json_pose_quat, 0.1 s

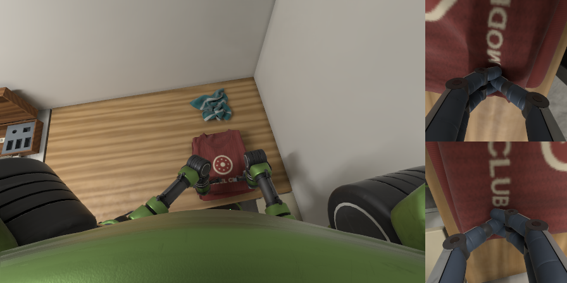R 275 -173 62, 15 3 -99, 97 18 16, 0, tips 0 2 141, 12 1 144, -12 1 144. L 244 45 64, 14 2 -99, -97 -18 -14, 0, tips 0 1 144, 12 -1 146, -12 -3 147. Base. Head 0 68. Camera 88 0 1026, 38 0 -93, 0 -100 0
{"right": {"position": [0.275, -0.173, 0.062], "rotation": [0.050, 0.638, 0.766, 0.061], "gripper": 0.000, "thumb": [0.000, 0.002, 0.141], "index": [0.012, 0.001, 0.144], "middle": [-0.012, 0.001, 0.144]}, "left": {"position": [0.244, 0.045, 0.064], "rotation": [0.051, -0.766, 0.639, -0.048], "gripper": 0.000, "thumb": [0.000, 0.001, 0.144], "index": [0.012, -0.001, 0.146], "middle": [-0.012, -0.003, 0.147]}, "base": [0.000, 0.000, 0.000], "head": [-0.001, 1.185]}

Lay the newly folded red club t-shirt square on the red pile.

{"right": {"position": [0.271, -0.174, 0.060], "rotation": [0.049, 0.638, 0.766, 0.060], "thumb": [0.000, 0.021, 0.128], "index": [0.012, -0.016, 0.135], "middle": [-0.012, -0.016, 0.135]}, "left": {"position": [0.239, 0.040, 0.063], "rotation": [0.050, -0.766, 0.639, -0.047], "thumb": [0.000, -0.024, 0.127], "index": [0.012, 0.020, 0.133], "middle": [-0.012, 0.021, 0.133]}, "head": [-0.003, 1.186]}
